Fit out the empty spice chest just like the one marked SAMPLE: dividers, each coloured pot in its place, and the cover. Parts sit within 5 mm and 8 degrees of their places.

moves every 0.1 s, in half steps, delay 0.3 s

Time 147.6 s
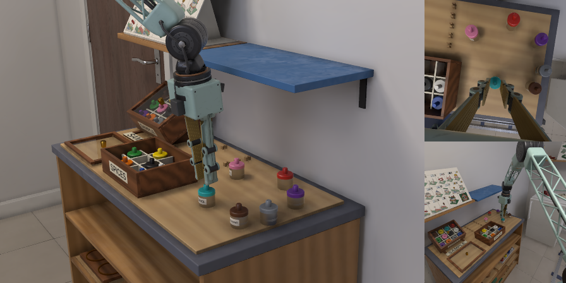C519 R493636600509599506554500416033e394478606

R500504500
hold
hold
R500500500500500500467
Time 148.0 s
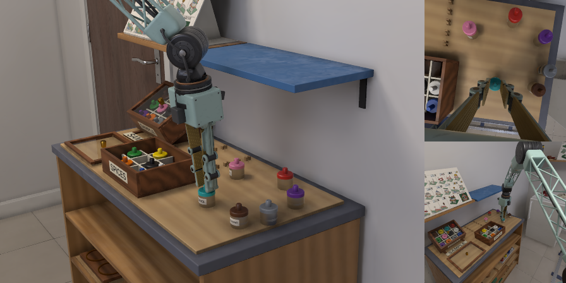C519 R493641600509599506554500416033e396481606

hold
hold
hold
hold
hold
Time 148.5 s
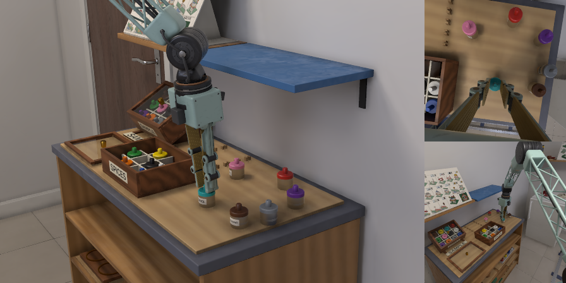C519 R493641600509599506554500416029e396481606

hold
hold
R500490500
R500474500
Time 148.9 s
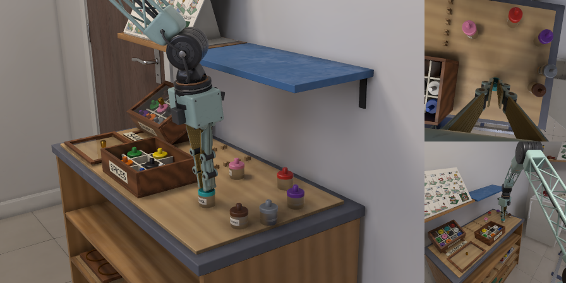C519 R493641600509599506554500416012e396481606

R493458514
R480452537
R467450562500500502500
R460444580500500504500
R455444590
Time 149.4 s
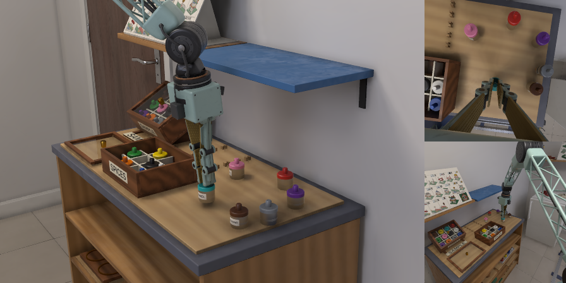C519 R493636601509599506554500416012e394478607

R453448594
R451456596
R451466598
R449480600
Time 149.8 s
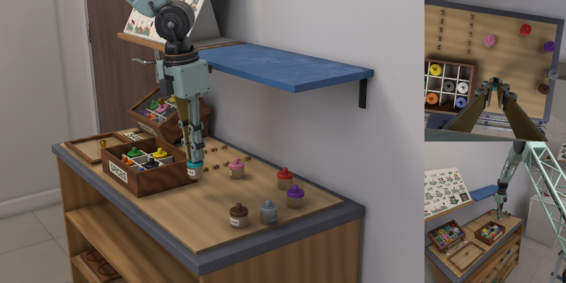C519 R485625616509599505554500416012e386467616

R449492602502500502500
R453506592
R464514572502500500500
R478518545
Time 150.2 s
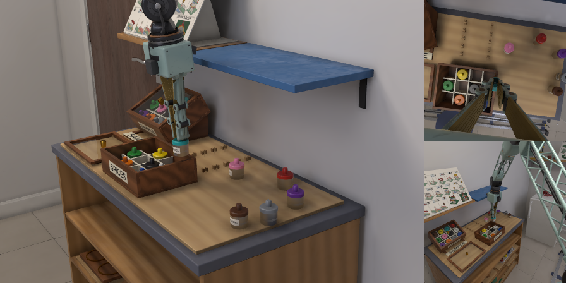C519 R473618639509600505554500416012e376456631

R489516519
R498510504
hold
hold
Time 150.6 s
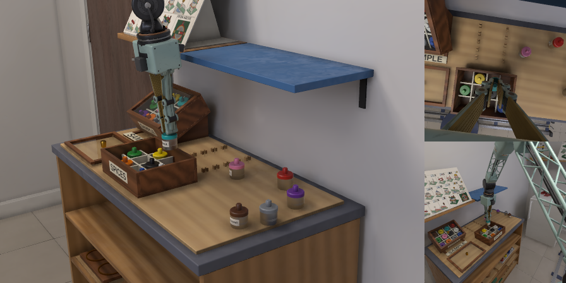C519 R467620652509599505554499416012e374455637

hold
hold
R500524500
R500550500
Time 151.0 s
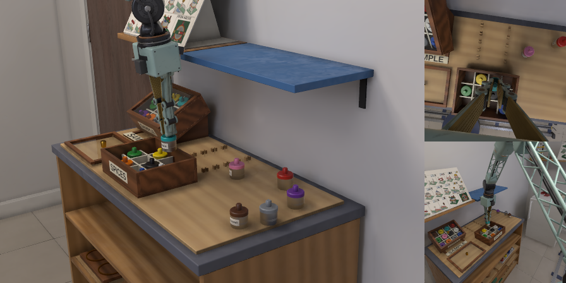C519 R467621652509599506554500416012e375455637

R500572500
R498570500
R500556500
R498538500500500498510
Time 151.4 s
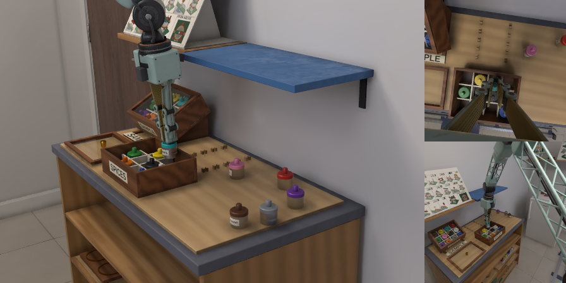C519 R467628652508599506554501416012e377458637

R498516500500500498508
R500504500
hold
hold
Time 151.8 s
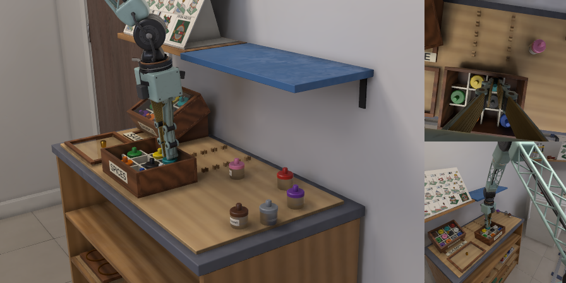C519 R466639652509599506554500416012e383464638

hold
R500474500
R502452494
R518454467
R537478436
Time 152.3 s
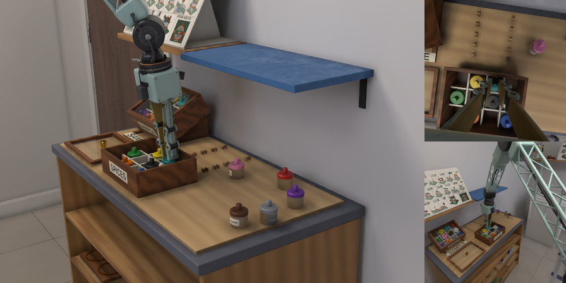C519 R466639652509599506554500416021e383464638

R553494411
R557492397500500502511
R562496391
R564500391
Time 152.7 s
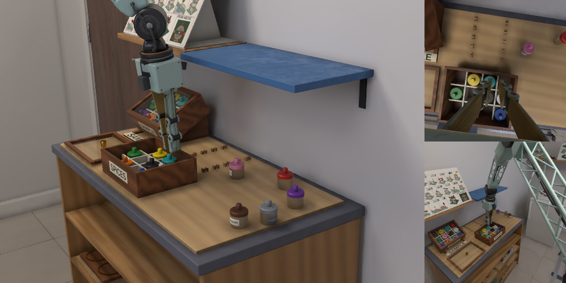C519 R472631643509599506554500416021e383463630

R562500391
R561504393
R560506391
R562508391
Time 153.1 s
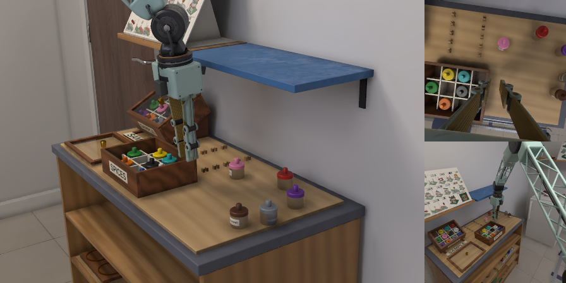C519 R483630624507600507554501416032e387468620

R560510391
R559510393
R559512393
R559512395
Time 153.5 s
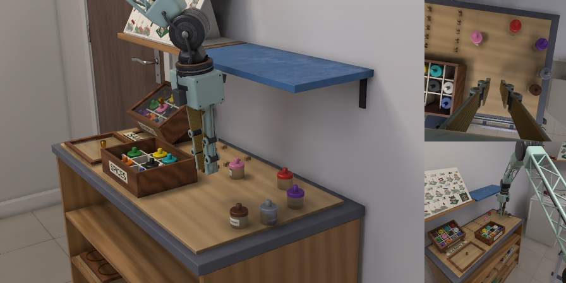C519 R495631601507600507554502416032e394478607

R551514410
R537514434
R520514465
R507512488
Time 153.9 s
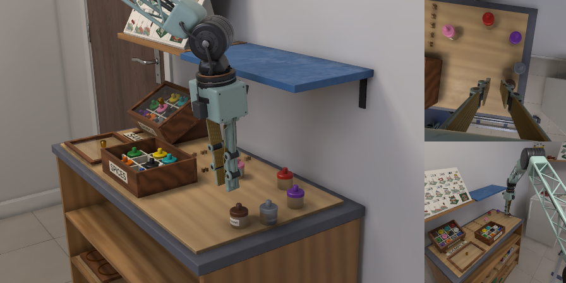C519 R509633576507600507554502416032e402495591

R500506502
R500502502
hold
hold
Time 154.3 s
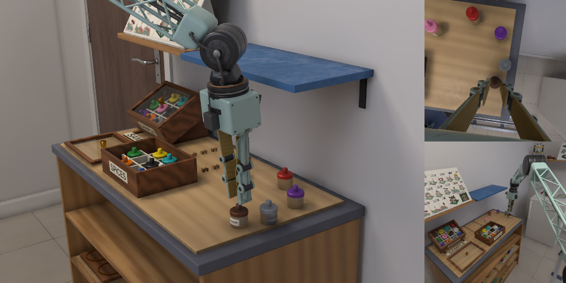C519 R513635569508599507554502416032e403499588

R500516502
R500530500
R502530500
R500518500500500500468
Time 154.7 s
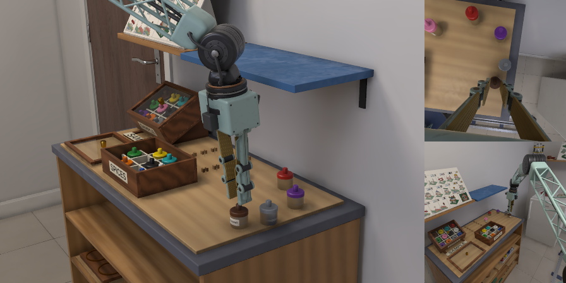C519 R513636569509599506554500416032e403498589

hold
R500504500
hold
hold
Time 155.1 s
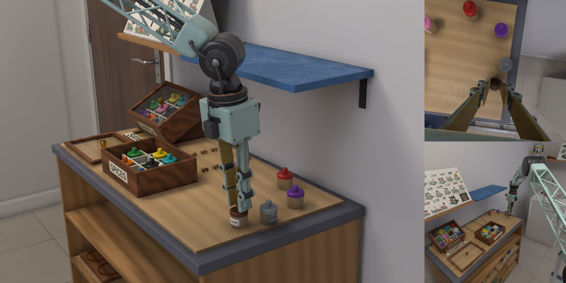C519 R513640570508599506554500416031e404501589

hold
R500496500
R500482500
R498466506
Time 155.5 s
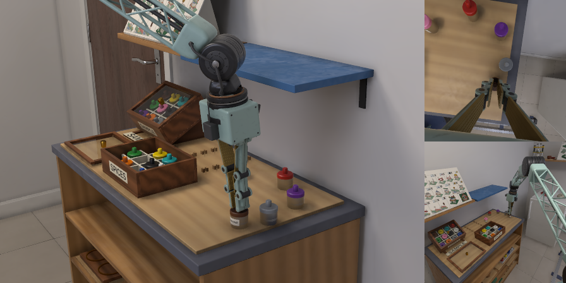C519 R513641570508599506554500416012e404501589

R482458531
R465462564500498500500
R449462590500498500500
R441462601
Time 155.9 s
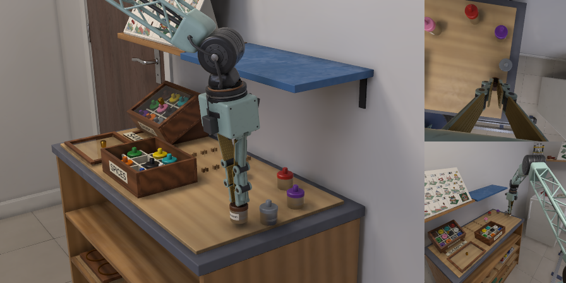C519 R512636570509599506554500416012e403499589

R438464607502498504500
R438466609
R440468609
R438472609
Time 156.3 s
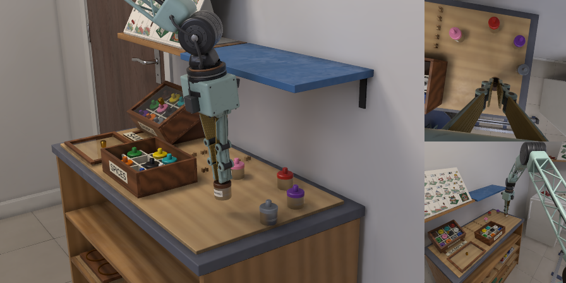C519 R502629589511599505554499416012e396483599

R438474609
R436478609
R436480611
R436486611
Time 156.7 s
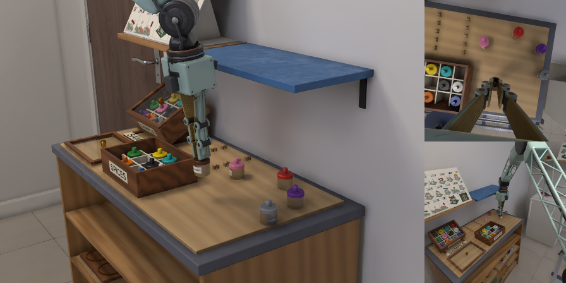C519 R489623612510599505555499416012e387469612

R436490611
R436492611
R436494611
R436498611
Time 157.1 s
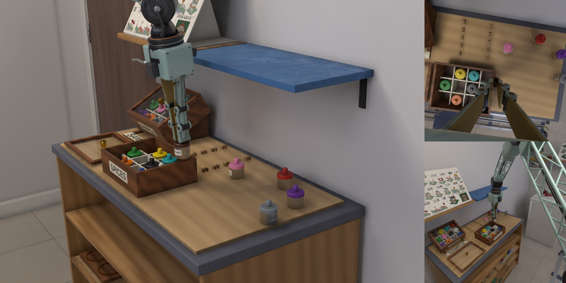C519 R475619635510599505555499416012e379459625

R436502611502502502500
R438504609
R447508591
R460510570
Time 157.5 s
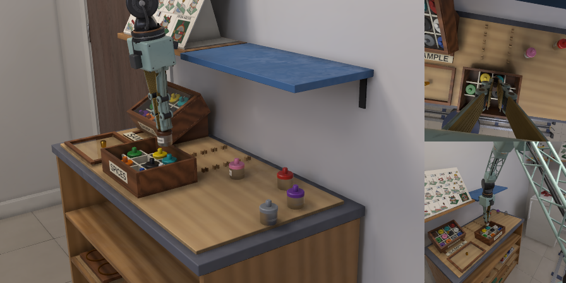C519 R462619658510599505555499416012e371452638

R480512537502500504500
R493510514
R502508500
hold
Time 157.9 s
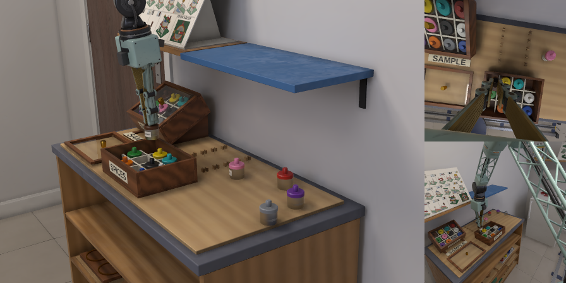C519 R451620675510599505554499416012e366449650

hold
hold
R500524500
R500548500
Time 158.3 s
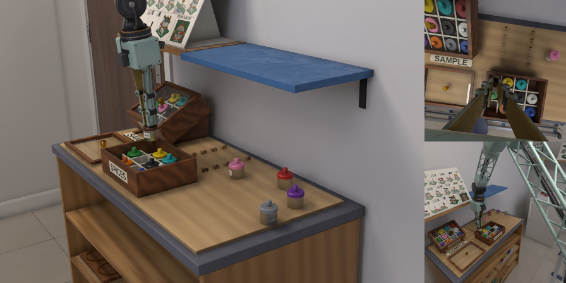C519 R451621676508599506554500416012e367450651

R502570500
R500570498
R500558500
R500538500500500498510
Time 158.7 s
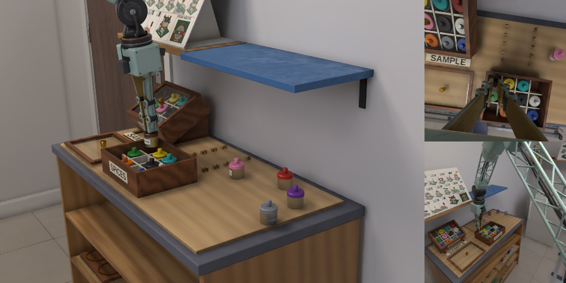C519 R451630676508600505554500416012e372455652

R498516500500500498508
hold
hold
hold
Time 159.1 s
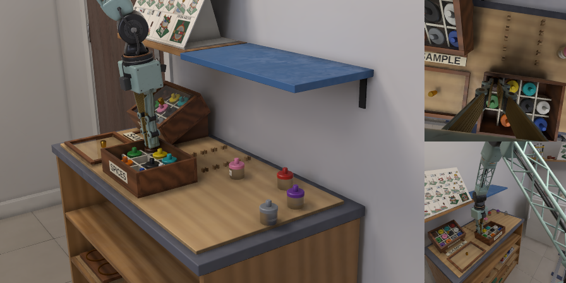C519 R451639676509599506554500416016e376460653

hold
R500474500
R504452496
R524454467502498500500
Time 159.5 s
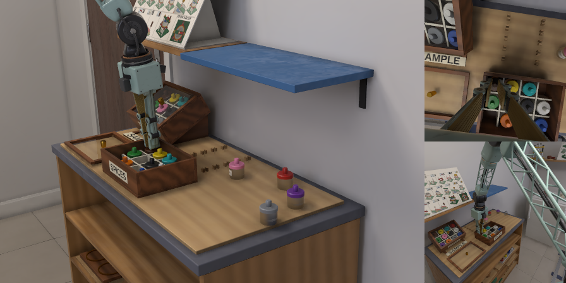C519 R451639676509599506554500416020e376460653

R549480436504496500500
R571496409506494498500
R577494398506494498511
R581496394504494496500
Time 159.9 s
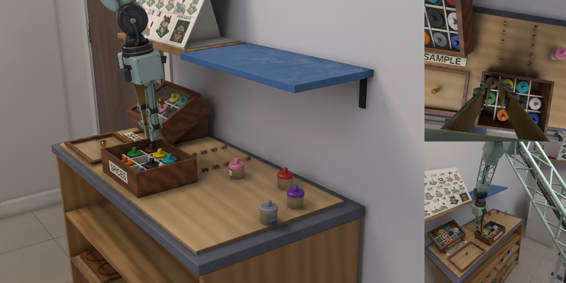C519 R454631672509599506554500416021e373456651

R581500394504494496500
R579498394504494496500
R581500394506494494500
R581502396506492492500
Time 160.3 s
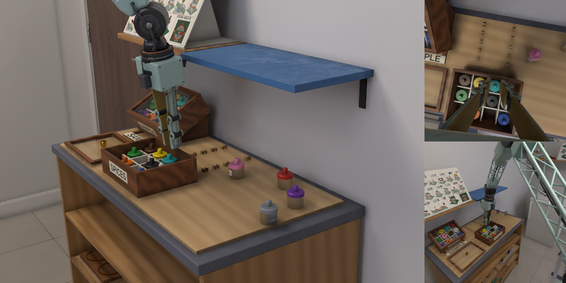C519 R473630648509599511559504419032e382463632

R579502394504492492500
R581502396505494490500
R581504396504494490500
R581504396507494488500
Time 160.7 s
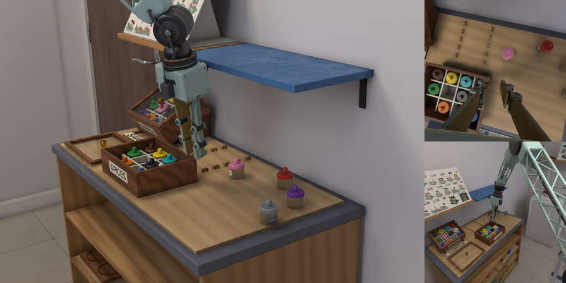C519 R487630629510598516563506423032e388469620

R583506394507494486500
R581506396507494484500
R581506396505494482500
R581510394505494482500
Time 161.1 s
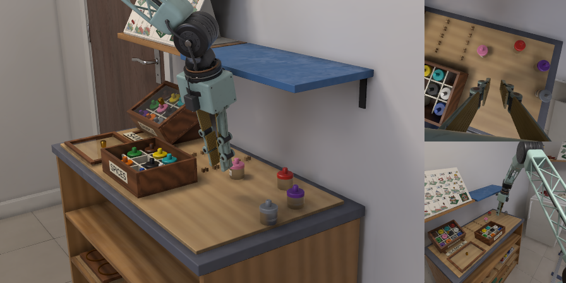C519 R506631604514596522568507427032e397484601

R579510398507494480500
R568512413507494482500
R553512435505496484500
R532512468
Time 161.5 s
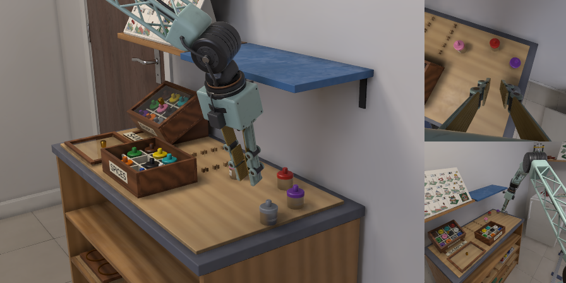C519 R521632585520594527572504431032e401495589

R512512491
hold
R500504502
hold
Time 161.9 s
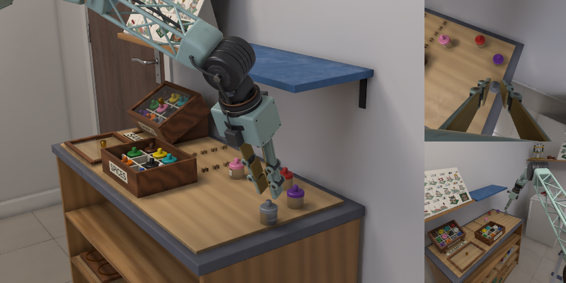C519 R530634573526591531574502433032e405509578

hold
R500514502
R500528500
R500530500
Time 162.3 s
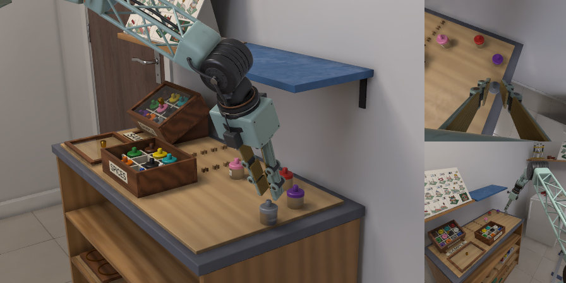C519 R530635573527591530574500433032e405508579

R500518500500500500468
R498506500
hold
R500500500
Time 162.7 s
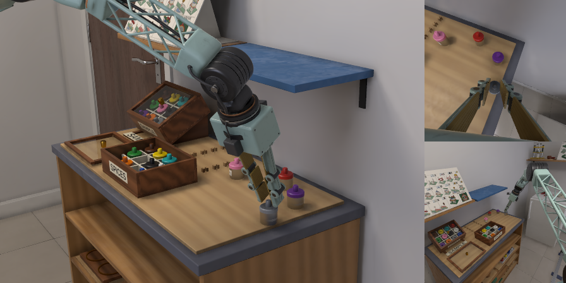C519 R530640573527591530574500433032e406511578

hold
hold
R500496500
R500482500
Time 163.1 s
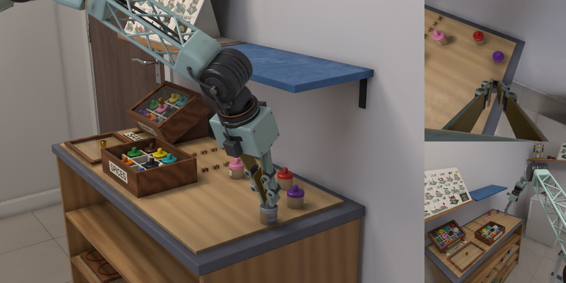C519 R530640573527591530574500433013e406511578

R496466504
R471462523
R442466545500500502500
R419466562
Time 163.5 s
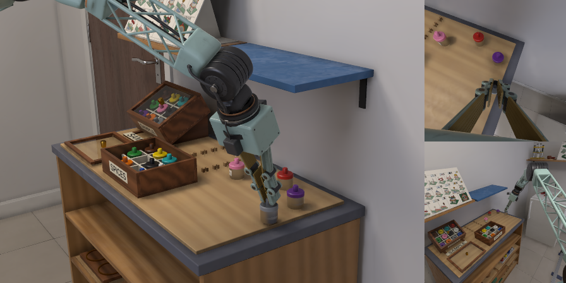C519 R530637573528591530574500432012e405508579

R406464571500498506500
R402466575
R400468575502496508500
R400468575
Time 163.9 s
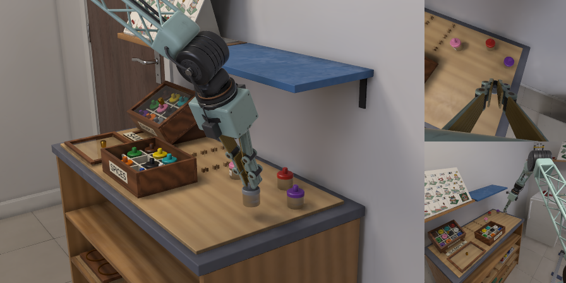C519 R515630585529591530573499432012e396487586

R400470575
R400474575
R400478575502496504500
R400482575
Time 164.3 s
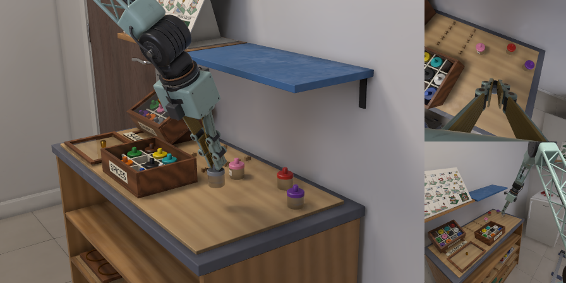C519 R494624600528591530573499432012e384468594

R398484575502498504500
R398490577
R398494577
R398496577502498504500
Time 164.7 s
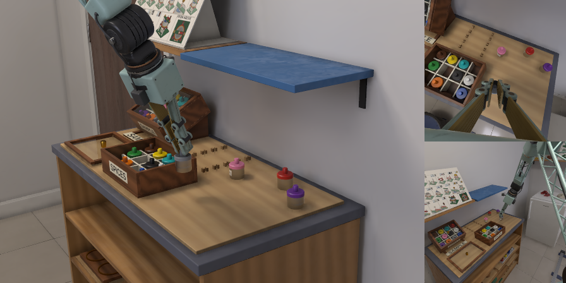C519 R476620613529591530574499433012e375457601

R400498573
R415502562
R437506549502498504500
R467510528
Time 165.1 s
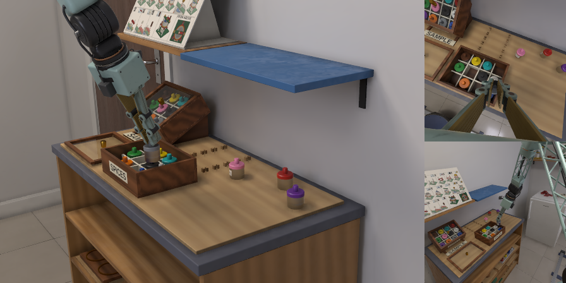C519 R452619630529591529573498432012e362443612

R489512511
hold
hold
R500500500
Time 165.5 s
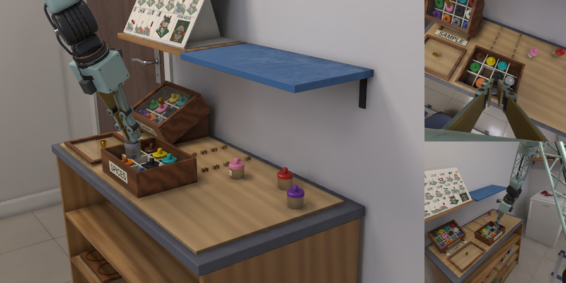C519 R443620637528591530574500432012e359441616

hold
R500504500
R500522498
R498548498
